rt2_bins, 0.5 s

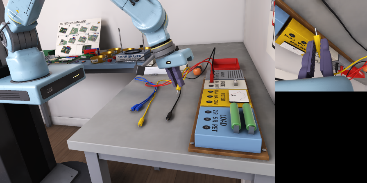R 696 -87 85, 30 4 -95, -82 52 -24, 10. Base. Camera 814 -680 296, -35 87 -35, 94 33 -12

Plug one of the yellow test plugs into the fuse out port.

0 147 159 137 188 103 90 255 128 128 128
